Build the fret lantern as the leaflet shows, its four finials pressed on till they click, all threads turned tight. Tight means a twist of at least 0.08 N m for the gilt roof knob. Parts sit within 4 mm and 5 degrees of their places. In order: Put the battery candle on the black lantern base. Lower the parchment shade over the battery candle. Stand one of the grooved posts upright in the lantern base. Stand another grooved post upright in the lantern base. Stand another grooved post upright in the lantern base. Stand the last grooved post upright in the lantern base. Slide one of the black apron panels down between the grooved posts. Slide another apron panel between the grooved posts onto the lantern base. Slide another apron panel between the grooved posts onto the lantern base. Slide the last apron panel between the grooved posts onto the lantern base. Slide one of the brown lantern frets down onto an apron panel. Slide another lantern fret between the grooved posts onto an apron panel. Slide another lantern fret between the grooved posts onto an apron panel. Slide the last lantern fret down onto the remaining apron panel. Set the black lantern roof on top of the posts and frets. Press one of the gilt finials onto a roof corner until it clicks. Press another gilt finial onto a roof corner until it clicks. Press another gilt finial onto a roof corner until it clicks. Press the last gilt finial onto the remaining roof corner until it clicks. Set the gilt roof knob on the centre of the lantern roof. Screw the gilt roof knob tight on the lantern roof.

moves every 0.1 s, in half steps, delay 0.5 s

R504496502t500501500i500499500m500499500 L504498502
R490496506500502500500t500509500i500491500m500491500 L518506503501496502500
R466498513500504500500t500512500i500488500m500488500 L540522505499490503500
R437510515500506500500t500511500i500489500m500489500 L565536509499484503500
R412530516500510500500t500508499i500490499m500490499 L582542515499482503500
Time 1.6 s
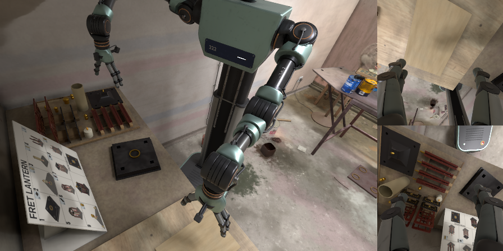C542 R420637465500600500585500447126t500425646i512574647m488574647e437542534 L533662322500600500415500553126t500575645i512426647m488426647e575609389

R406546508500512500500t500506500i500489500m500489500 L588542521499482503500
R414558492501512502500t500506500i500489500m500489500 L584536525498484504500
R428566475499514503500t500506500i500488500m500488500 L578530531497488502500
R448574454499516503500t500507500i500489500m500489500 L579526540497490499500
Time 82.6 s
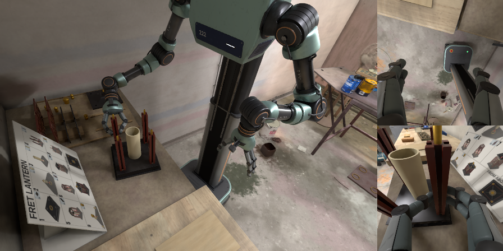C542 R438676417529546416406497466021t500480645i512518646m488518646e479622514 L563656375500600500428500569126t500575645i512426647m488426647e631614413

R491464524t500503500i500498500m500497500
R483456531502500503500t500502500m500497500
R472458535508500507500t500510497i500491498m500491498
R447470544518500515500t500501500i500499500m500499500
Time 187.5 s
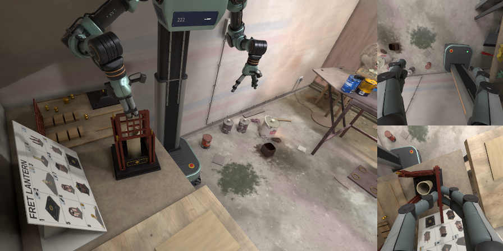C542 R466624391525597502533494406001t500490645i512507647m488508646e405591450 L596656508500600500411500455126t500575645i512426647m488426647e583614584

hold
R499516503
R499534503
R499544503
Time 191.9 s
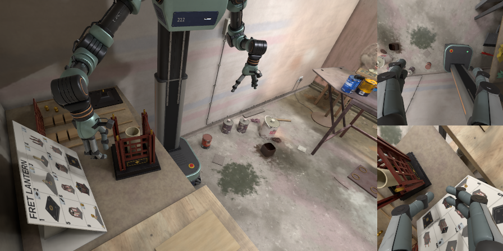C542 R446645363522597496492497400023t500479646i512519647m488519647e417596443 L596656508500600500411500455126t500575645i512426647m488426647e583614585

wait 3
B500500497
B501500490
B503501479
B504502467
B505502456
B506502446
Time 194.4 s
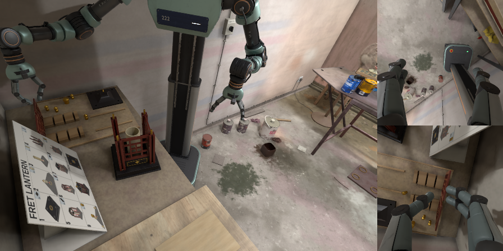C542 R355645426514597483431497428023t500479646i512519647m488519647e383596507 L563656444500600500402500521126t500575645i512426647m488426647e601614512

hold
hold
hold
hold
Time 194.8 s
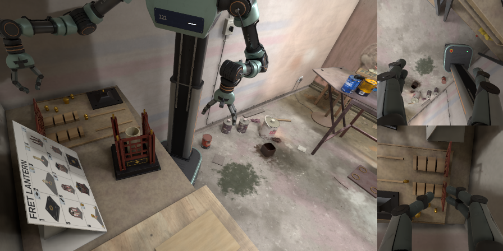C542 R344645442512597481423497436023t500479646i512519647m488519647e382596519 L553656437500600500405500532126t500575645i512426647m488426647e599614499

R490520506502504499500
R478544510502510499500
R470566515502516499500
R466574517503516498500
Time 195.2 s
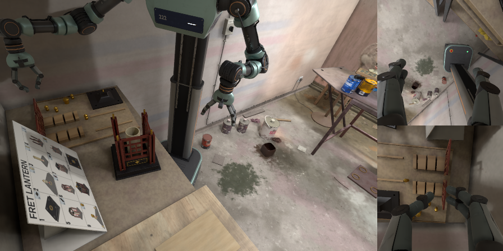C542 R344645443512598481423497436023t500479646i512519647m488519647e382596519 L553656436500600500406500533126t500575645i512426647m488426647e599614498

R471566514503512498500
R483546510501508502500
R494522506
hold
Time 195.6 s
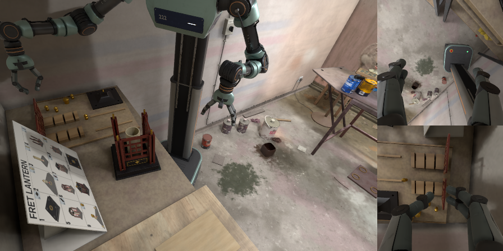C542 R342650444512598482421498439023t500479646i512519647m488519647e382596518 L553656436500600500406500533126t500575645i512426647m488426647e599614498

R503498501500500500500
hold
hold
hold
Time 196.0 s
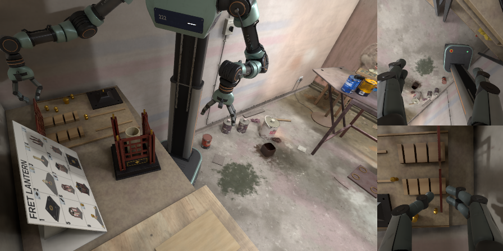C542 R335663446511598482415500447023t500479646i512520647m488519647e384597513 L552656436500600500406500533126t500575645i512426647m488426647e599614498

R502514503t500505500i500494500m500495500
R502528503500502500500
R503534501t500505500i500494500m500495500
R501530502t500505500i500494500m500495500
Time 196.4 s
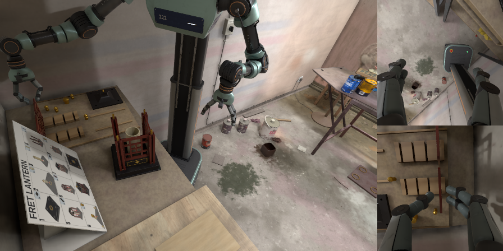C542 R335664446511598482415500447023t500479646i512520647m488519647e384598513 L553656436500600500406500533126t500575645i512426647m488426647e599614499

R501518502t500505500i500494500m500495500
R503506501t500505500i500494500m500495500
Rt500505500i500494500m500495500
Rt500501500i500498500m500495500
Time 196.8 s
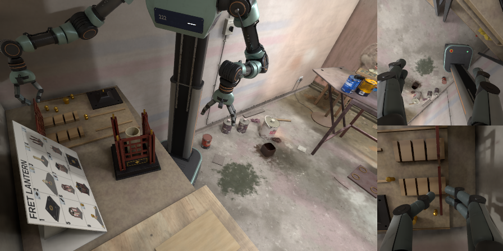C542 R335668446511598482415500448016t500483646i512516647m488516647e385598512 L553656436500600500406500533126t500575645i512426647m488426647e599614498

Rt500502499i500497499m500499499
Rt500507497i500494497m500496498
R501494502t500512494i500491495m500493496
R501476502t500514493i500489495m500491496
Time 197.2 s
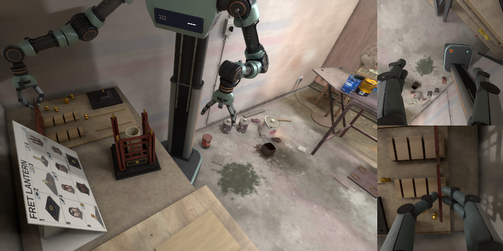C542 R335673446511598482415500448005t500488646i512510647m488511647e386599510 L553656436500600500406500533126t500575645i512426647m488426647e599614498

R501454502m500491496
R504432502
R504414502
R504396502
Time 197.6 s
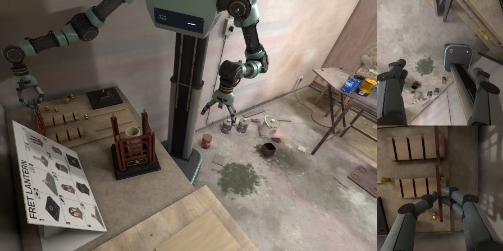C542 R335673446511598482415500448002t500489646i512508647m488509647e386599510 L553656436500600500406500533126t500575645i512426647m488426647e599614499

R506386499500502500500
R518380492499506498500
R534392483498510497500
R558418469496516498500
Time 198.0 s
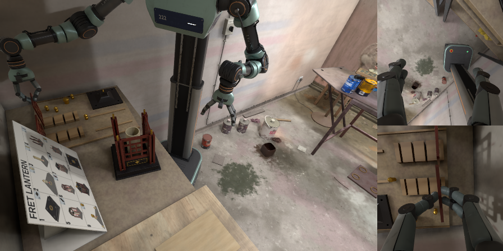C542 R335662446511598482415500448001t500490645i512508647m488509646e384598513 L552656436500600500406500533126t500575645i512426647m488426647e599614499

R576446460496522498500
R574472464498522497500
R555488475498516497500
R531496489498508497500
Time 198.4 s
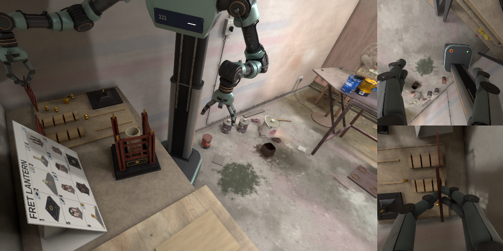C542 R338638445510598482413500451001t500490645i512508647m488509646e379592519 L552656436500600500406500533126t500575645i512426647m488426647e599614498

R511498498
hold
hold
B500501500
